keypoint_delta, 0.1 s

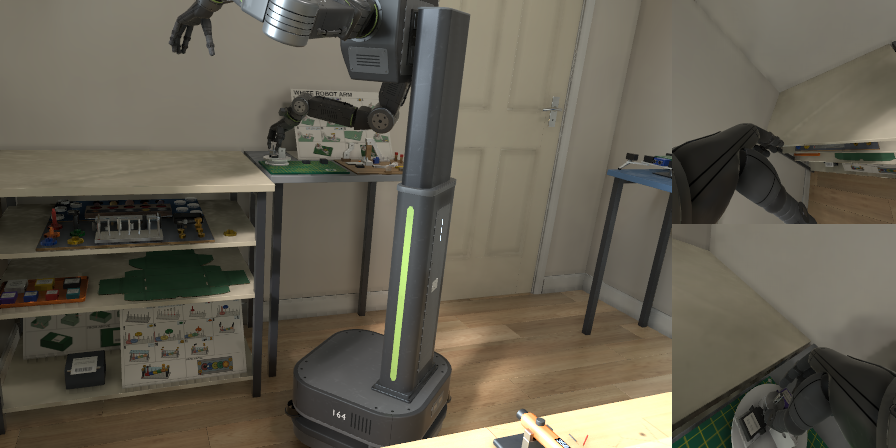R -210 333 2038, -19 97 -12, -65 -3 76, 18, tips 13 18 104, 13 61 106, 5 36 62, -8 34 55, -18 33 50. L -344 10 1434, 0 100 0, 87 0 -50, 81, tips 13 10 103, 18 -89 104, 3 -90 105, -11 -90 102, -24 -88 86. Base. Camera 1205, 2 29 96, 100 -6 0

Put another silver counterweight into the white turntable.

R502498501497500503503500496t500499500i500501500m500500500r500500500l500500500 L500500500 B500500500
